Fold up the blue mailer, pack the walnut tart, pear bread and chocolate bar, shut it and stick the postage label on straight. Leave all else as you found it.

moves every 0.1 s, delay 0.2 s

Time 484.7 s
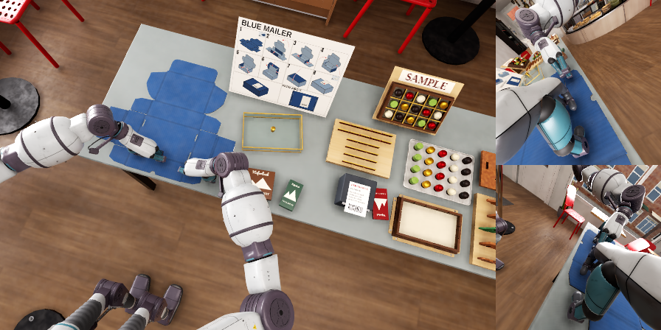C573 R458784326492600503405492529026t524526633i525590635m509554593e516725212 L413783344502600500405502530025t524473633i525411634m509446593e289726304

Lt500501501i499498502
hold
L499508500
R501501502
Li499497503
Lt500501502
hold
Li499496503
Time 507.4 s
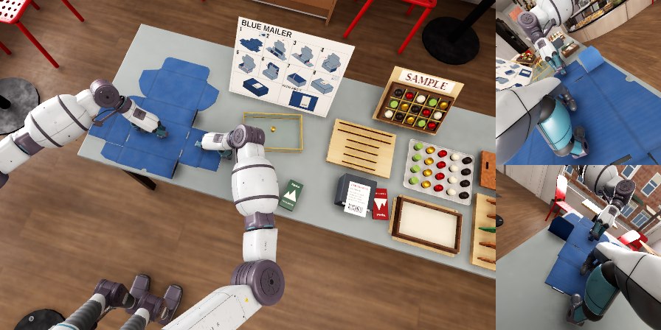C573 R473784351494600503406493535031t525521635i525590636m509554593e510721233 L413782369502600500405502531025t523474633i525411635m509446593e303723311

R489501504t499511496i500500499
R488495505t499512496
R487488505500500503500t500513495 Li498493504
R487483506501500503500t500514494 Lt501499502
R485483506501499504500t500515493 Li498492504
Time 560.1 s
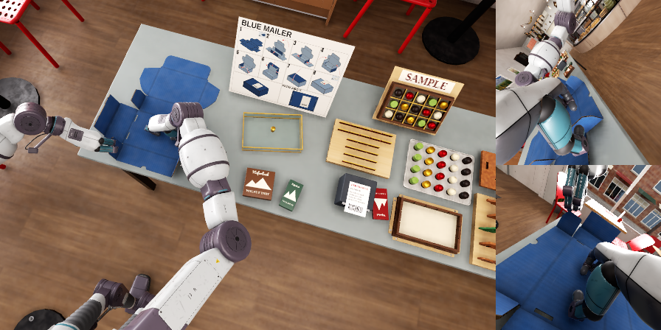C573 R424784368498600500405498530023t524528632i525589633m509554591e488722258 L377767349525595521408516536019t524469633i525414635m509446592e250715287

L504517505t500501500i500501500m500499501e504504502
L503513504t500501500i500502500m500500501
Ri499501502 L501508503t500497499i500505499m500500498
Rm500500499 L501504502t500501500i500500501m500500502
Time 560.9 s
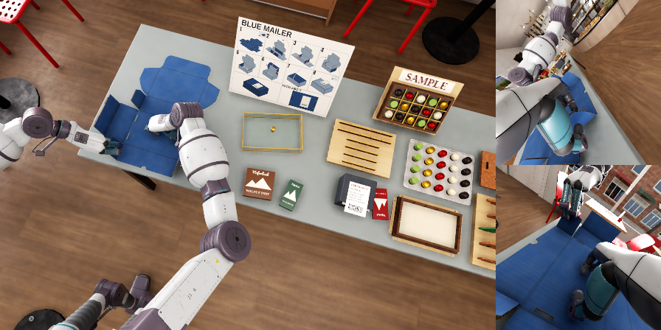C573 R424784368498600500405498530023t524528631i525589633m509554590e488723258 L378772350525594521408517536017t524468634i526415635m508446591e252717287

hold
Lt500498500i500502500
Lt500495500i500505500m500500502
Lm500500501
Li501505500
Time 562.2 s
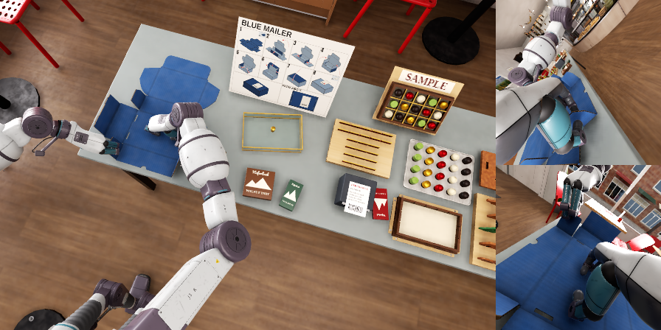C573 R424784368498600500405498530023t524528631i525589633m509554589e488723258 L378772350525594521408517536002t524459634i527428636m508446591e252717287

Lt500496499i500499499
Lt500496500
Lt500499500
Lt500498498i500503499m500500499
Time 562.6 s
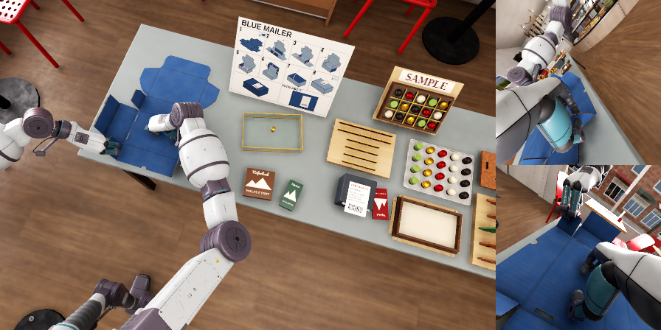C573 R424784368498600500405498530023t524528631i525589633m509554589e488723258 L378772350525595521408516536000t524455634i527429635m508446593e252717287

Lt501493496i501508497m501500496
Lt501488493i502513494
Lt502487493i503512493m500500496
Rt500499502 Lt502486493i503512494m500500496
Lm500500496
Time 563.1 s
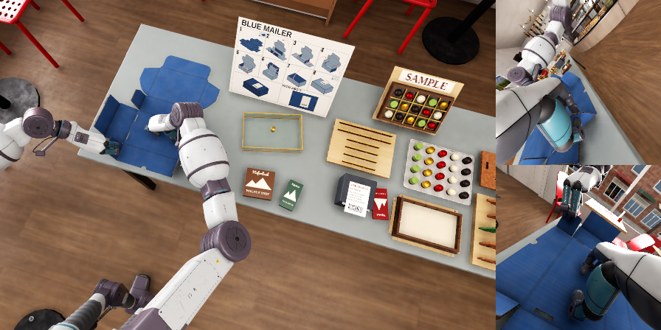C573 R424784368498600500405498530023t524528631i525589633m509554589e488723258 L379772351525595521408516536000t525453632i528433634m509445589e252717287

Li497513492m500500496
Lm500500496
Lm500500496
hold
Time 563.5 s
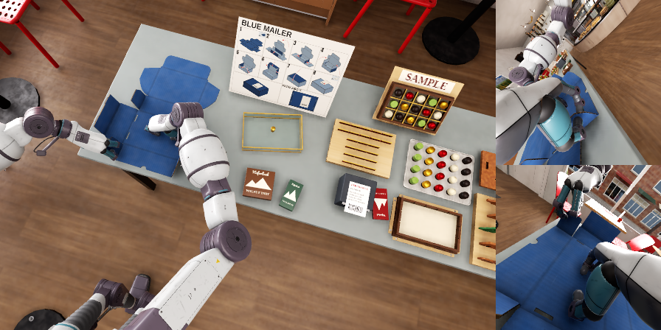C573 R424784368498600500405498530023t524529631i525589633m509554589e488723258 L379772351526594521408517535000t526453633i537432636m509445584e252717287

Lt501486493i493514491m500499497
L499501503499500503500
L502497507499500505500
L505494513499500507500
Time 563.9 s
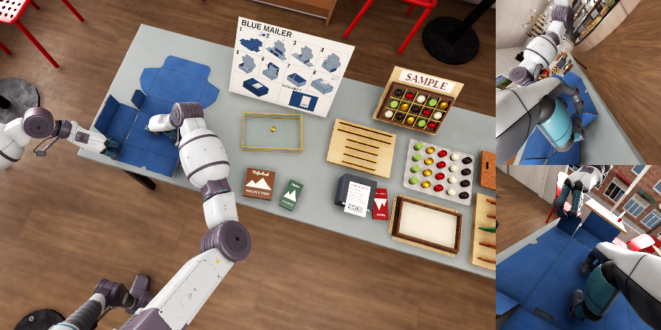C573 R424784368498600500405498530023t524529631i525589633m509554589e488723258 L379772350525595520408517535000t525453633i535432635m509445580e252717287

L507492516498499508500
L509492517498499509500
L511493518498499509500t504488493m500500499
L511495520497499510500t504486493i498515491
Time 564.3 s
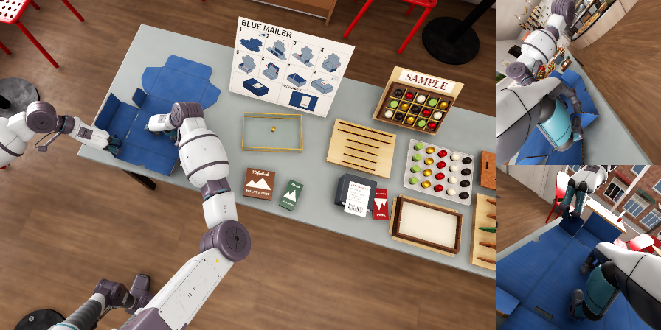C573 R424784369498600500405498530022t524529631i525589633m509554589e488723259 L381770354516597518406510533000t524452633i533433635m509444579e258716294

L512496520497499510500
R501514497i500501502 L512499521497499508500
Rm500500501 L510502521497500507500
Rt501498502 L509506522496500505500t504485492i502513492
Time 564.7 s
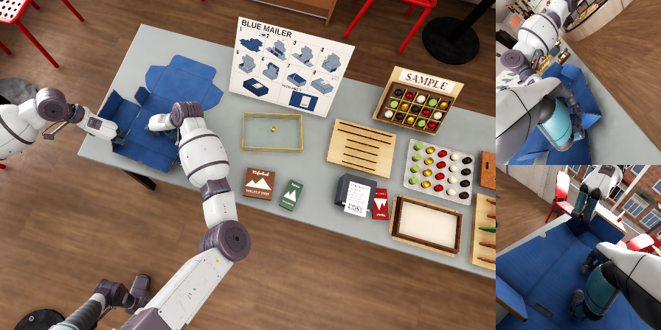C573 R424784369498600500405498530022t523529631i525588633m509554589e488722259 L385768361503599514405498531000t525452633i529434635m509444579e269715303

L508510522495499503500
Rm500500501 L506514520495499502500
L505516518496499502500
L505518516496499502500
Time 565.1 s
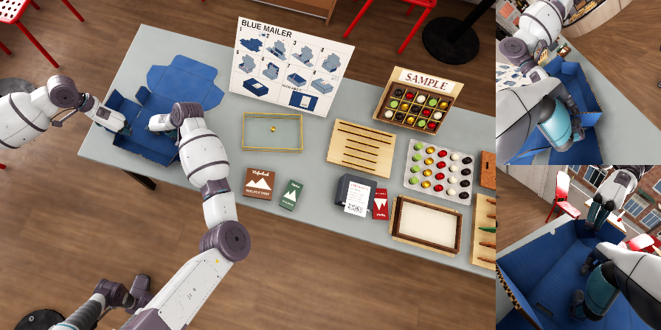C573 R424784369498600500405498530022t523529631i525588633m509554590e488722259 L388768368498600508405495532000t524453633i528434635m509444578e279714308

Rm500500501 L504519513496500502500
L502517508498500502500
L500512503
L498505495503499501500
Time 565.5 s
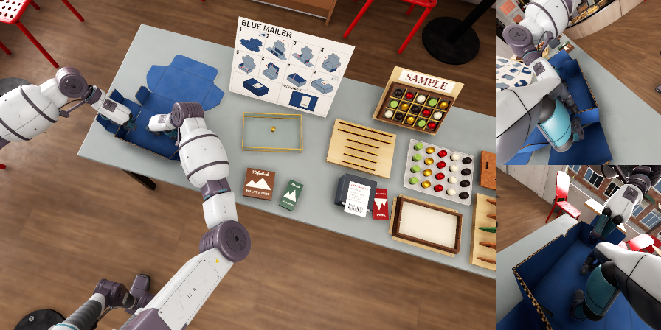C573 R424784369498600500405498530022t523529631i525588632m509554591e488722259 L390772374496600501405496532000t523453632i528434635m509444578e286715311

L496499489505500500500
L494496484506500499500
L493496482506500499500
L493497481506499499500
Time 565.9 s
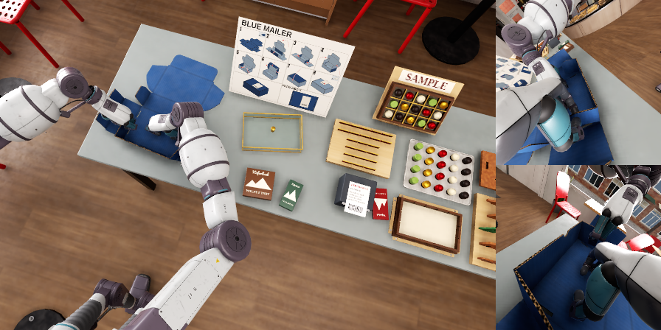C573 R424784369498600500405498530022t523529631i525588632m509554591e488723259 L389770371496600506405495532000t524453633i528434635m509444578e281715309

L494498482505500499500e477497488
L494499485503500497500e480497489
L495499490502500496500
L497499495
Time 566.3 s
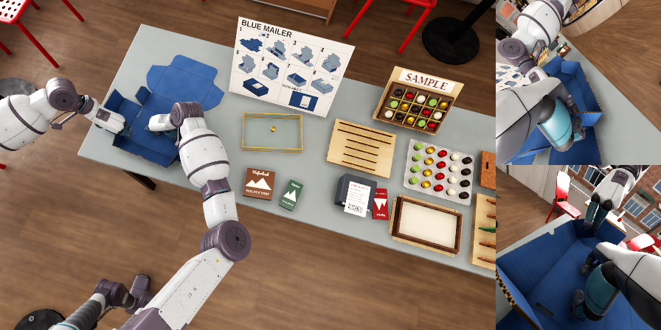C573 R424784368498600500405498530022t523529631i526588632m509554591e488722259 L386768363500599514405495531000t526452634i528434635m509444578e271714304

R501514498 L499500498
hold
hold
Rt501500502i499500502 Lt502492496i502508495
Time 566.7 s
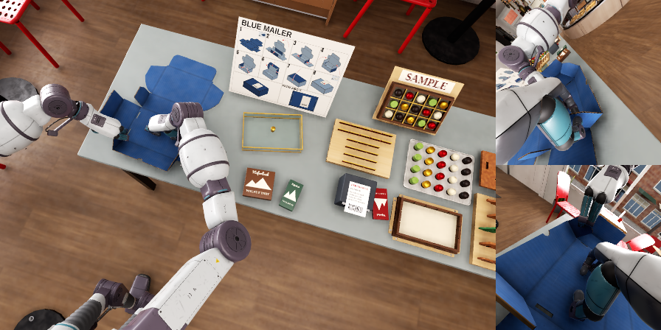C573 R424784368498600500404498529022t523529631i526588632m509554591e488722258 L385768362503599515405498531000t526452634i528433636m509444578e268715302

Rt502504501i500496501m500500497 Lt500499500i500501500
Rt502509500i500492500m500500496 L500500501t500501500i500499500
Rt502510499i501491499
Rm500500496 Lt500501499i500499499
R499513499500500500500t501505501i500498501m500500496 Lt500501499i500499499
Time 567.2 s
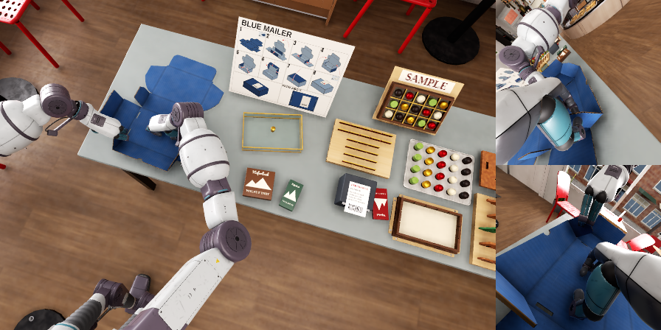C573 R425784368499600500405499530014t524533630i526581632m509554588e488722258 L385767362502599515405498531000t526454634i527432636m509444578e268714302

Rt501500503i500501503m500500496 Lt500504499i499495499
Rt500497503i499504503m500500496 Lt500508500i499491500m500501506
Ri499505503m500500496 Lt499510500i499489500m500500507
Rt500495503m500501498 Lt499511500i499489500m500499509
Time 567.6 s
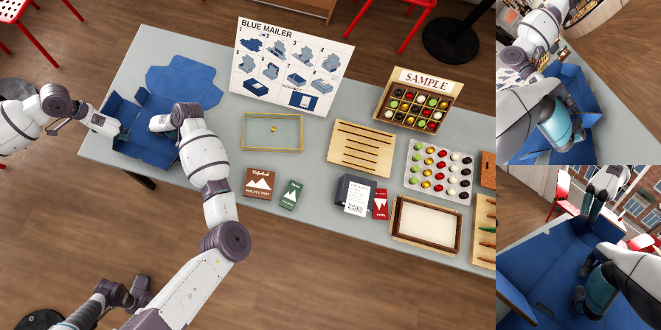C573 R425784368499600500405499530009t524537629i527578631m509554582e488722258 L385767362502599515405497531003t526459634i527425635m509445581e268714302

Ri498507504m500501501 Lt499510500i499489500m500500507
Rt500495504m500500503 Lt499510500i499490500m500501506
Rt500495504m500499505 Li499493500m500501505
Rm500499505
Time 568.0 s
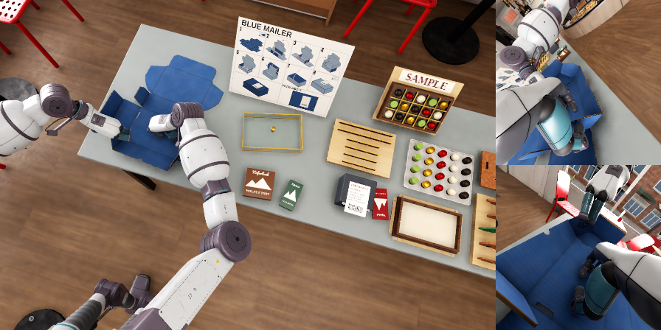C573 R424784368498600500405498530010t524536629i527579631m509555583e488723258 L385768362502599515405497531022t525472634i525412635m509445591e268714302

Rt500494504m500500504
Ri498507504m500500503
Rm500500503
hold
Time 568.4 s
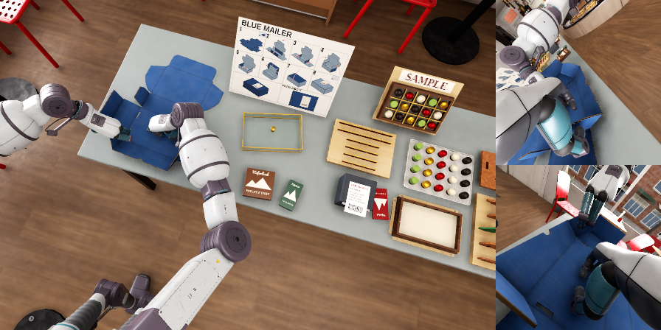C573 R424784368498600500405498530011t524536630i527579632m509554588e488722258 L385768362502599515405497531026t524474634i525410635m509445593e268714302

R501504500m500500502 L500497502
R503486504500501502500 L500487502
R506470512501502503500 L501477502
R511460523501503504500i500502501m500500503 L501472500
R514465529501503504500i500501500 L507476501499501500500
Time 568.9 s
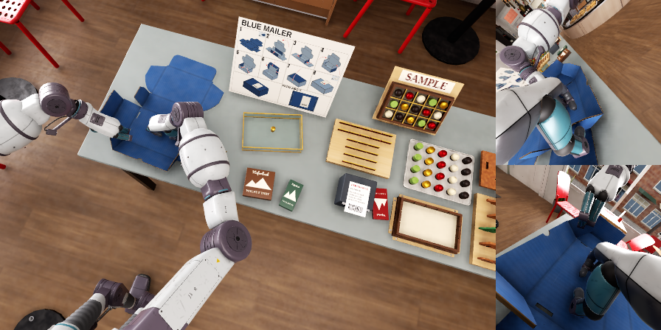C573 R425781370497600500405497530018t524531633i525585635m509554591e489721259 L385764362502599515405497531026t524474634i525410635m509445593e268713303

R517472534501502504500 L521483508497501500500
R518476537501502503500e490478524 L535490515496502501500
R523478538501503503500e490476525 L541497518496502501500
R529483530501503503500 L541505517496502501500
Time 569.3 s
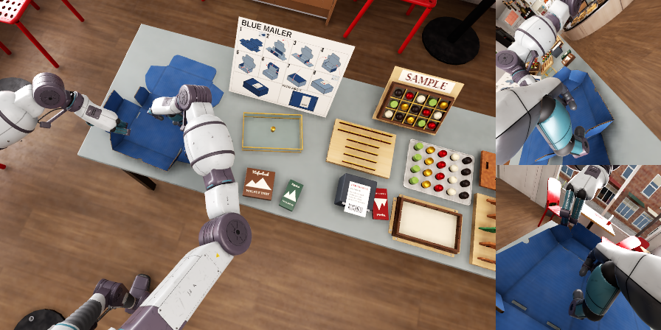C573 R431765382491600503406491534019t524530633i525586635m509554593e486713268 L391754364503599513405498532026t524474634i525410635m509445593e276711309

R538490515502502503500 L538513514496502501500
R544498502502502503500 L532522510496503501500
R548505493501503503500 L522533507497502501500
R540508491501502502500 L512541504497502501500
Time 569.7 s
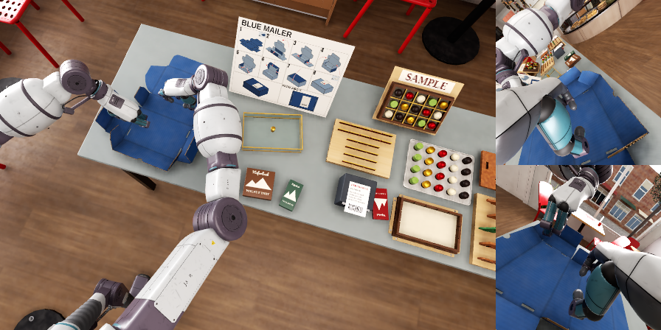C573 R447759392486599505408485537020t524530633i525586635m509554593e487707272 L409758371501600505407499536026t524474634i525410635m509445593e295713316

R520505494501501501500 L504545502497502501500e516511497
L500542501497502500500e512510496
R498501500 L498537500499501500500
L499529499
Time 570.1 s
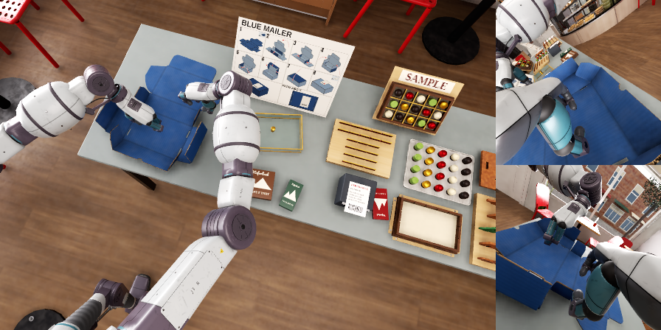C573 R457761389484598506409483539020t524530633i525586635m509554593e491708268 L412775372500600500408500539026t524474634i525410635m509445593e304717315

L500519499
L501512499
L499511499
L499513500
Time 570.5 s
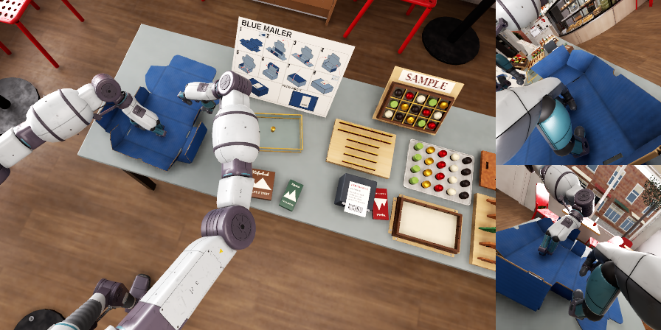C573 R457760389484599506409483539020t524530633i525586635m509554593e491708268 L412783372500600500408500539025t524474633i525411634m509445593e305720313

Li499498502
hold
Lt500500501i499498503
hold
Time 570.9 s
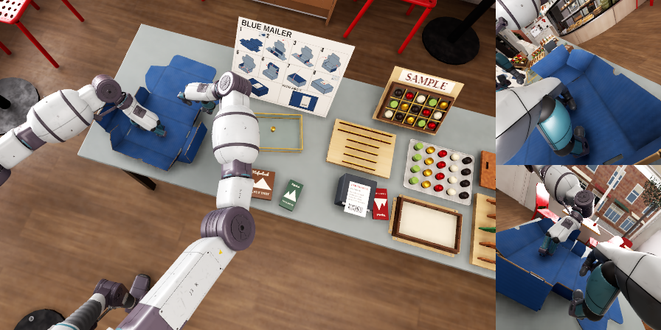C573 R457761389484599506409483539020t524530633i525586635m509554593e490708268 L412783372500600500408500539025t524474633i525411633m509445593e306720313

Li499497504
hold
R501500502
Li499497505
Lt500500502i499496505
hold
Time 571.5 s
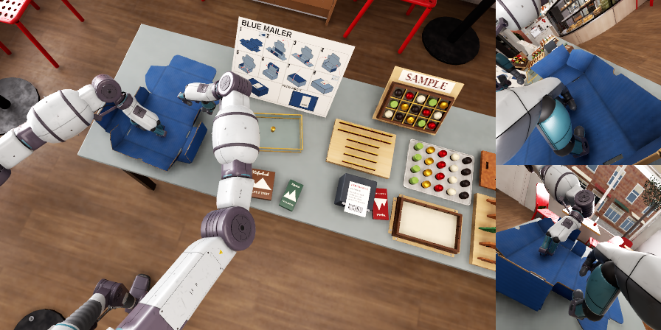C573 R457761389484599506409483539020t524530633i525586635m509554593e490708268 L412783372501600500408501540025t524474633i525412634m509445593e306720313

hold
R496480494t501499500i500501500e514496492 Li498494505
R492461483t500496500i499504500
R489461467500502501500
R485479454500505502500t500497500 Li498493505
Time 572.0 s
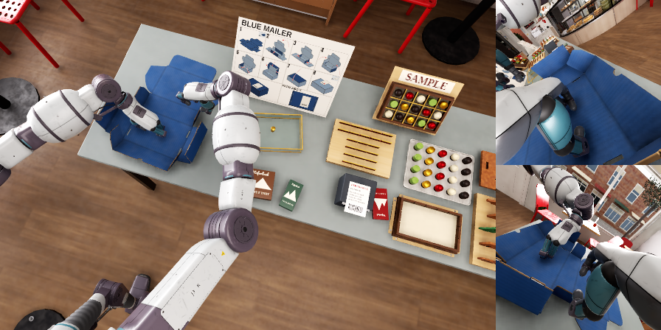C573 R455750384485599507409483539023t524528633i525589635m509554593e496707264 L412782372501600500408501540024t524473634i525412635m509445593e306720313

R484493448501507502500
R483497446501508503500e533517443
R483500445501509504500 Li498492505
R483501446501510504500 Lt500501501
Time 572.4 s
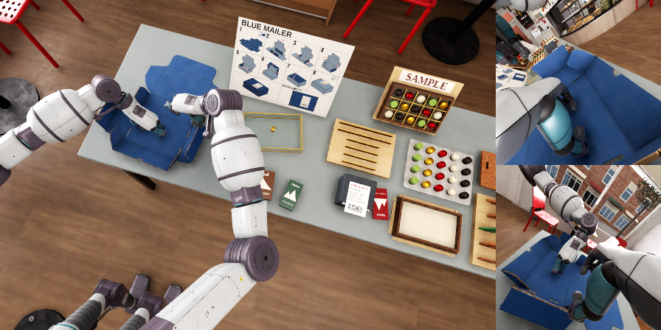C573 R447746362484598511415480548025t524526633i525590635m509554593e509714243 L412782372501600500408501540024t524473634i525411635m509445593e306720313

R483503446501510504500
R484506448501509504500 Li498491505
R486521459501509504500 Lt500502500
R489537475501508504500 Li498490505
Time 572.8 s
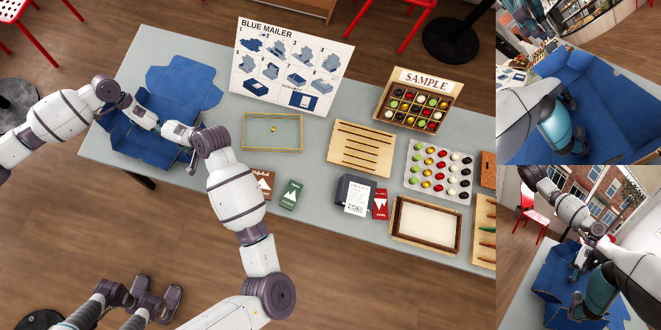C573 R441747343481597515422476558025t524526633i525590635m509554593e518718220 L412782372501600500408501540024t524473634i525411635m509445593e306720313

R492550495500506503500
R494551510501504502500
R492532514504502505500e488516498 Li498489505
R490509511507500509500
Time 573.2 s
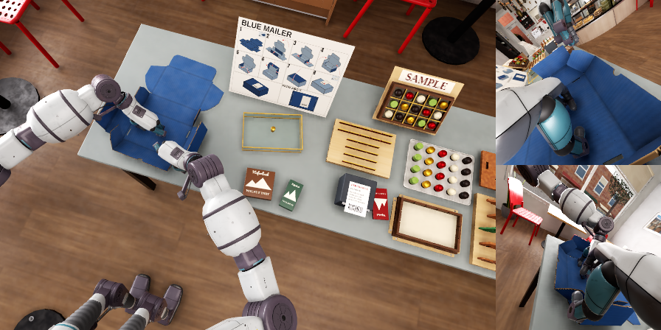C573 R437764338479596519429472565025t524526633i525590635m509554593e516726210 L412782372502600500408501540026t524474633i525411635m509445593e306720313

R489497508509500511500
R489497507510500511500
R487500505509500509500 Lt499500501i497489505
R485503503507500508500
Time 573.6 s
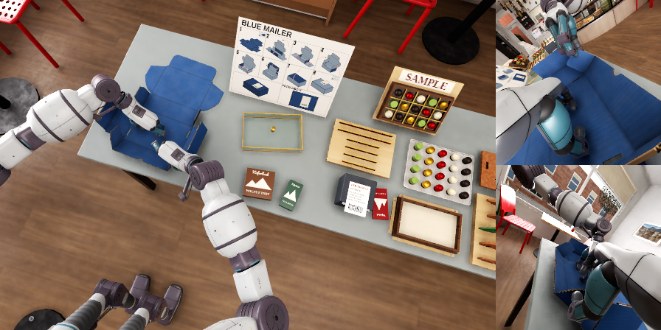C573 R432765341467589530434455561026t524526633i525590635m509554593e512731207 L412782372502600500408502540026t524474633i525411635m509445593e305720313

R483507500505500506500
R483511498503500504500
R485515497501500501500
R485518496498500498500 Li498489506
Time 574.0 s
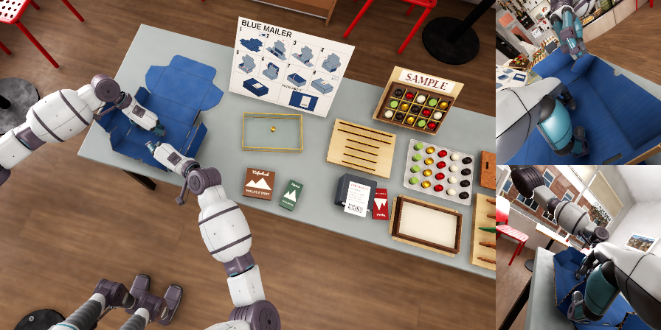C573 R424767341459584537438445557026t524526633i525590635m509554593e507737204 L412782372501600500408501540025t524474633i525410635m509445593e305720313

R487520497496500496500
R490520498495501495500
R493520500494501493500
R497513501493500493500 Li497488505
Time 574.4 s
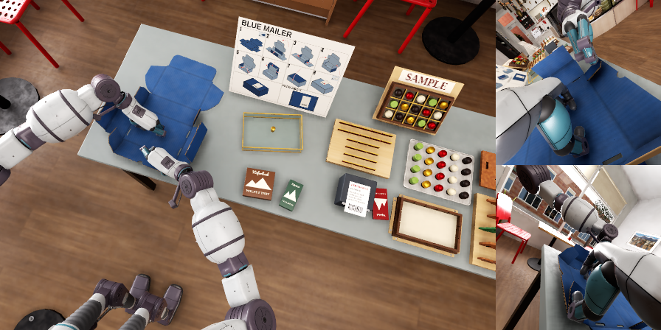C573 R419775339465588532436452560025t524526633i525590635m509554593e505739205 L412782372501600500408501540025t524474633i525410635m509445593e305720313

R507489501495499495500t501500500 Lt500501500
R518464501498498497500
R526451502498496497500 Li497488506
R528451505497493496500
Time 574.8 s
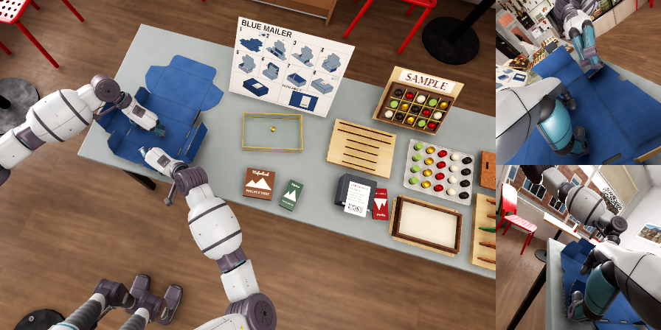C573 R423767338470592527431460561025t524526633i525590635m509554593e508735208 L412782372502600500408502540026t524474633i525410635m509445593e305720313

R530456515496491495500
R530461527496491495500
R530471540496491495500
R528481548496491495500
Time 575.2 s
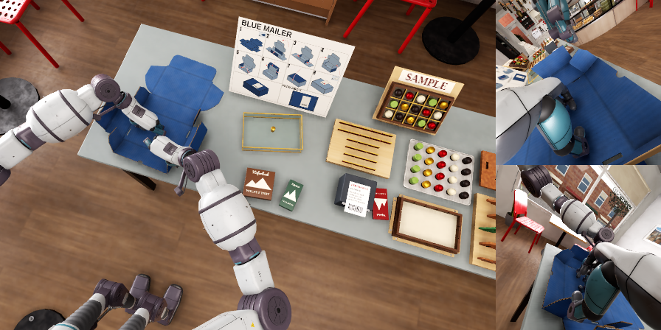C573 R433751343474594520423467555025t525526633i525590635m509554593e515724218 L412782372502600500408502540026t524474633i525410635m509445593e305720313

R526490554496491495500
R524497556496492495500e481479557
R523501556496492495500
R523504556497492495500
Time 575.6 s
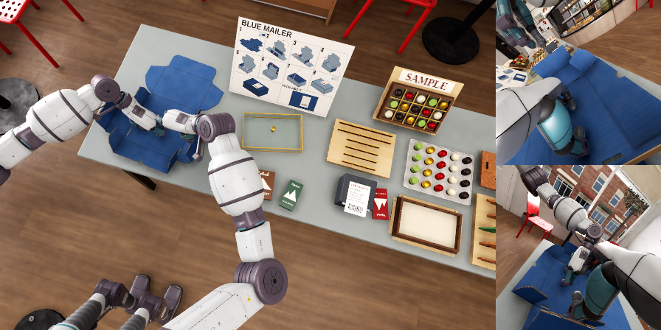C573 R445745363478597512415475546025t525526633i525590635m509554593e510716240 L412782372502600500408502540026t524474633i525410635m509445593e305720313

R523510554498494496500
R522519550499497496500 Li497487506
R518535537499499497500
R513546523500500498500
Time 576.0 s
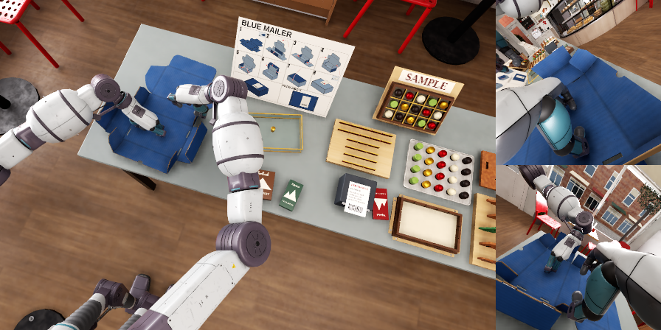C573 R454749384482598506410481538025t525526633i525590635m509554593e497707263 L412782372502600500408502540026t524474633i525410635m509445593e305720313

R507536511
R504515505
hold
Lt500500501
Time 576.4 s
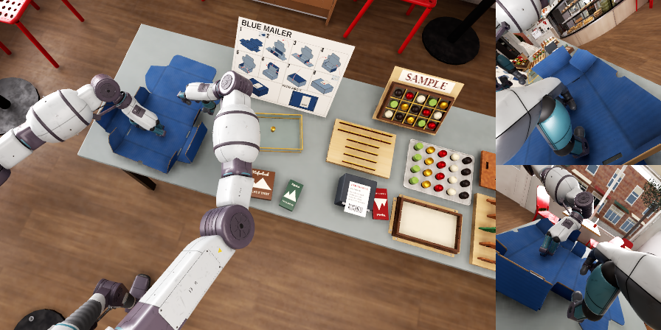C573 R457761389483598506409482538025t525526633i525590635m509554593e490707269 L412782372502600500408502540026t524474633i525410635m509445593e305720313

hold
hold
R501504502 Lt501500500
R501505502
hold
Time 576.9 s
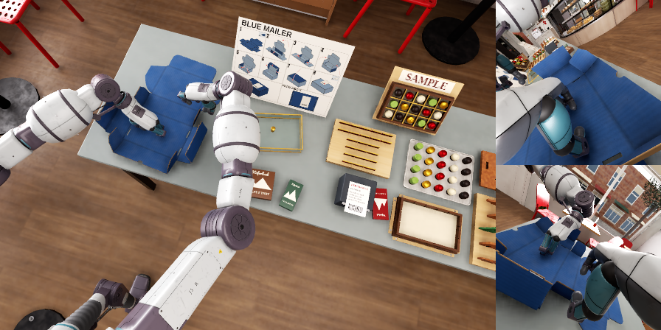C573 R457761389484598507409483538025t525526633i525590635m509554593e490708269 L412782372502600500408502540026t524474634i525410635m509445593e305720313

hold
hold
R495479496e512494494
R489459490500501500500e522493487 L501515499
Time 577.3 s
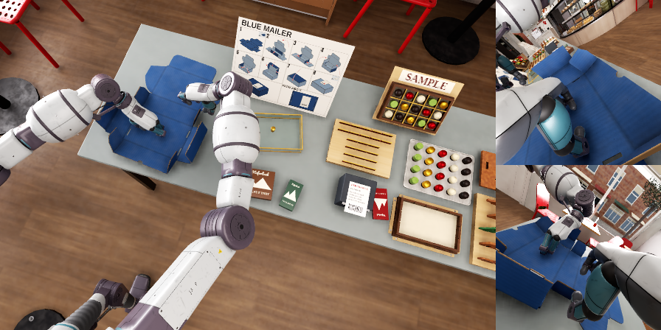C573 R457762389484598507409483538025t525526633i525590635m509554593e490708269 L412782372502600500408502540026t524474633i525410635m509445593e305720313

R484457480500507500500e531501473 L500516499
R479475470499514500500
R477488461499520500500
R475494456499525501500
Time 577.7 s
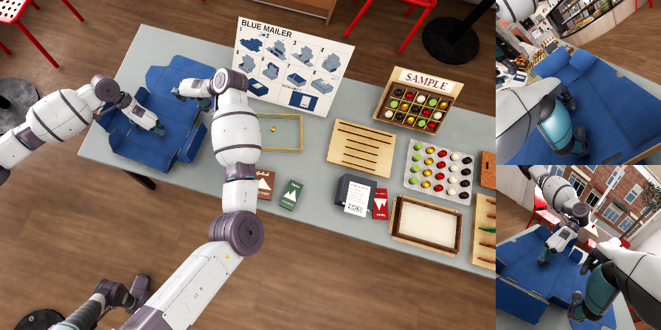C573 R451746381486599508413484547025t525526633i525590635m509554593e501708258 L412782372502600500408502540026t524474633i525410635m509445593e305720313

R473499452499527501500
R472499451500527501500 Lt500499500
R472501452500527500500
R471505453500527500500
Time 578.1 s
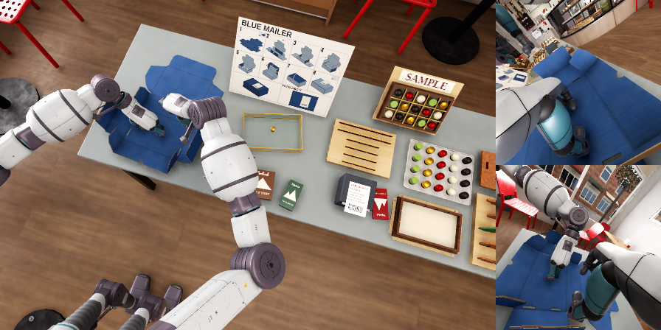C573 R441744365489599512433484573025t525526633i525590635m509554593e513714237 L412782372502600500408502540026t524474633i525410635m509445593e305720313

R469510456500528500500 Lt499500500
R466516459500528500500
R464523466499528500500
R461529474499528500500 Li497487506
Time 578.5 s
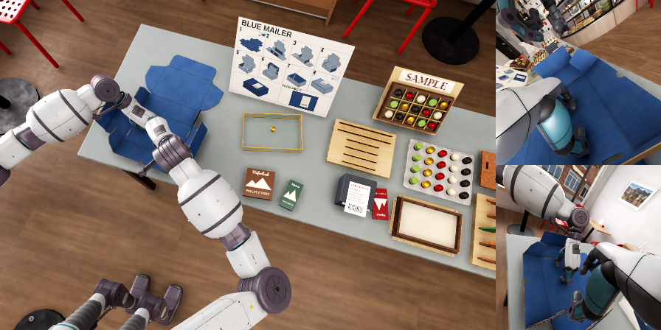C573 R428746345494599516467483593025t525526633i525590635m509554593e511726224 L412782372502600499408502540025t524473633i525410635m509445593e305721313

R461535486499528499500
R461541499499528499500
R461544511499524498500
R461546517499519498500
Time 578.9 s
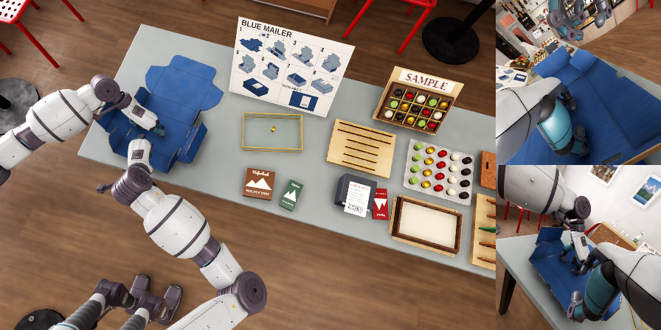C573 R412757335499599516506484599025t525526633i525590635m509554593e489745224 L412782372502600499408502540025t524473633i525410635m509445593e305721313

R461546519499512498500e448520514
R460546519e457513513 Lt500501501
R472536521500501499500e471506512
R491520521e487500510
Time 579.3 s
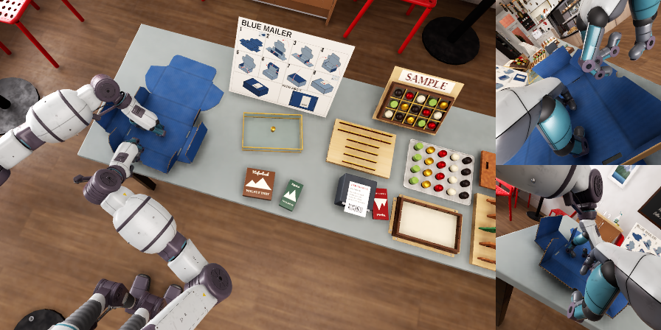C573 R396775341504599515529484595025t525526633i525590635m509554593e467754230 L412782372502600499408502540025t524473633i525410635m509445593e305720313

R505508522e498496511
R509505522e500495511
R507499519501500500500 Lt501501500
R505490513504500499500
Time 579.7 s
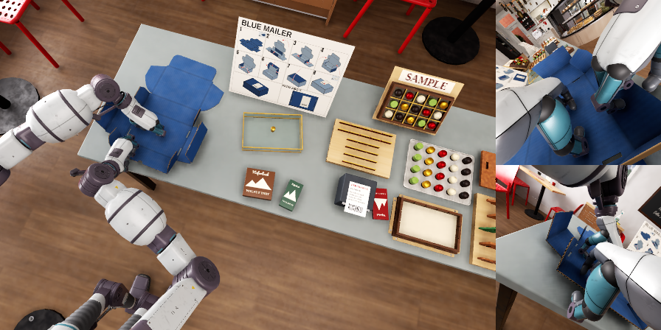C573 R393781350505599515529484595025t525526633i525590635m509554593e464753234 L412782372502600500408502540025t524473633i525410635m509445593e305720313

R503485508509500498500
R504482507513500497500t499500500
R504482509515500496500
R505483512514500496500e508497498
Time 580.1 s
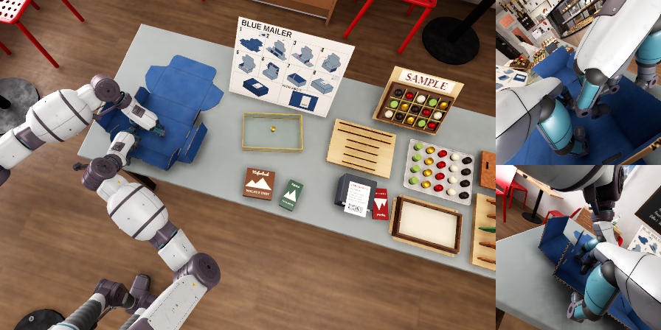C573 R394776354507597524528475593026t525526634i525590635m509554593e465753234 L412782372502600500408502540026t524474633i525410635m509445593e305720313

R506486515512500496500
R508489518509500497500t500501499
R507495517506500499500
R508497517503500500500
